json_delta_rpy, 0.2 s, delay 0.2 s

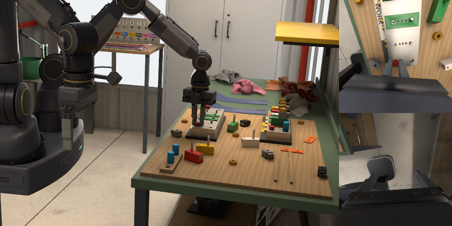R 296 -316 204, 0 0 -100, -8 -100 0, 110. L 527 325 68, 0 0 -100, 96 -27 0, 16. Base. Camera 626 -1330 562, -12 96 -27, 99 13 4

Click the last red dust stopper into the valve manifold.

{"right": {"position": {"x": -0.3, "y": -0.2, "z": 0.0}}, "left": {"position": {"x": -0.4, "y": -0.4, "z": -2.3}, "grip": 0.00}}
